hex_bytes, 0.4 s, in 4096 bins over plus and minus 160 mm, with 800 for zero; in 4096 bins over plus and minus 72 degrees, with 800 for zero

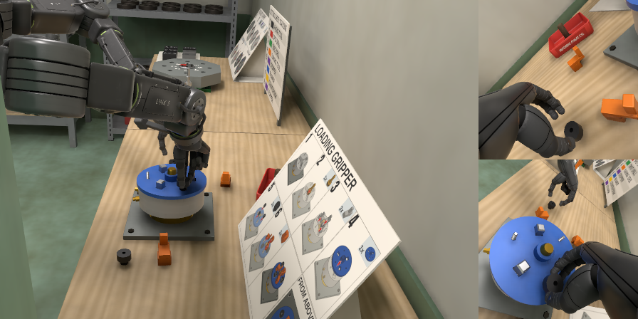R -84 469 870, -3 98 -18, 20 19 96, 22, tips 11 23 104, 20 58 105, 6 57 105, -8 34 53, -18 33 48. L -138 535 1149, 0 100 0, -100 0 -7, 34, tips 12 -16 104, 19 -62 105, 5 -63 105, -8 -34 55, -18 -33 50. Base. Camera 1447, 3 43 90, 100 -7 0

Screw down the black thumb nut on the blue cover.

7F78018028058F3D47ECC80F8007FC8027F37FD8008008008018007DC8098067DD7FB7FE80380080080093D800800800800800800800800800800800800800800800800800800
